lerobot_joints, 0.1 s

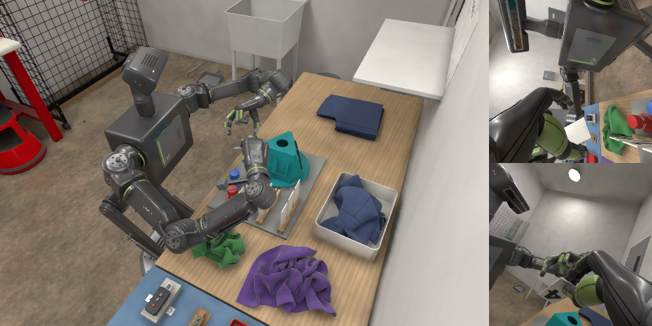R joints 72 21 -33 73 141 -89 -41, 423 -37 333, -48 65 -59, -17 59 79, 0, tips 15 41 123, 24 52 125, 6 52 125, -10 42 56, -22 42 51. L joints 92 44 -61 98 149 -81 -95, 369 61 302, 13 -67 -73, 86 44 -25, 78, tips 16 0 124, 23 -91 125, 6 -95 125, -10 -40 66, -21 -39 59. Torso joints 368. Base. Camera 749 -729 1020, -31 64 -70, 92 40 -4
{"right_j1.pos": 72.0, "right_j2.pos": 20.6, "right_j3.pos": -32.7, "right_j4.pos": 73.3, "right_j5.pos": 141.0, "right_j6.pos": -89.5, "right_j7.pos": -41.0, "right_grip.pos": 0, "right_thumb_x.pos": 15.4, "right_thumb_y.pos": 40.6, "right_thumb_z.pos": 123.4, "right_index_x.pos": 23.9, "right_index_y.pos": 52.2, "right_index_z.pos": 125.1, "right_middle_x.pos": 6.0, "right_middle_y.pos": 52.1, "right_middle_z.pos": 125.0, "right_ring_x.pos": -10.1, "right_ring_y.pos": 42.1, "right_ring_z.pos": 56.1, "right_little_x.pos": -21.8, "right_little_y.pos": 41.8, "right_little_z.pos": 50.6, "left_j1.pos": 92.1, "left_j2.pos": 44.2, "left_j3.pos": -61.4, "left_j4.pos": 98.3, "left_j5.pos": 149.3, "left_j6.pos": -80.6, "left_j7.pos": -95.4, "left_grip.pos": 81, "left_thumb_x.pos": 15.5, "left_thumb_y.pos": -0.1, "left_thumb_z.pos": 124.3, "left_index_x.pos": 23.4, "left_index_y.pos": -91.3, "left_index_z.pos": 125.2, "left_middle_x.pos": 6.0, "left_middle_y.pos": -94.9, "left_middle_z.pos": 125.2, "left_ring_x.pos": -9.7, "left_ring_y.pos": -40.4, "left_ring_z.pos": 65.9, "left_little_x.pos": -21.0, "left_little_y.pos": -39.3, "left_little_z.pos": 59.3, "t1.pos": 368.5, "forward.pos": 0.0, "left.pos": 0.0, "turn_left.pos": 0.0}

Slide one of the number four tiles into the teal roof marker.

{"right_j1.pos": 78.1, "right_j2.pos": 20.8, "right_j3.pos": -32.4, "right_j4.pos": 73.9, "right_j5.pos": 138.3, "right_j6.pos": -92.4, "right_j7.pos": -49.3, "right_grip.pos": 0, "right_thumb_x.pos": 21.5, "right_thumb_y.pos": 82.6, "right_thumb_z.pos": 96.3, "right_index_x.pos": 17.4, "right_index_y.pos": 29.3, "right_index_z.pos": 112.1, "right_middle_x.pos": 4.1, "right_middle_y.pos": 30.1, "right_middle_z.pos": 110.0, "right_ring_x.pos": -10.6, "right_ring_y.pos": 41.7, "right_ring_z.pos": 56.8, "right_little_x.pos": -21.3, "right_little_y.pos": 41.4, "right_little_z.pos": 51.4, "left_j1.pos": 92.8, "left_j2.pos": 44.8, "left_j3.pos": -58.6, "left_j4.pos": 98.1, "left_j5.pos": 150.2, "left_j6.pos": -81.2, "left_j7.pos": -93.9, "left_grip.pos": 60, "left_thumb_x.pos": 14.5, "left_thumb_y.pos": -12.7, "left_thumb_z.pos": 124.3, "left_index_x.pos": 23.4, "left_index_y.pos": -79.7, "left_index_z.pos": 125.3, "left_middle_x.pos": 6.0, "left_middle_y.pos": -83.1, "left_middle_z.pos": 125.2, "left_ring_x.pos": -9.8, "left_ring_y.pos": -40.4, "left_ring_z.pos": 65.1, "left_little_x.pos": -21.6, "left_little_y.pos": -39.3, "left_little_z.pos": 59.5, "t1.pos": 372.0, "forward.pos": 0.0, "left.pos": 0.0, "turn_left.pos": 0.0}
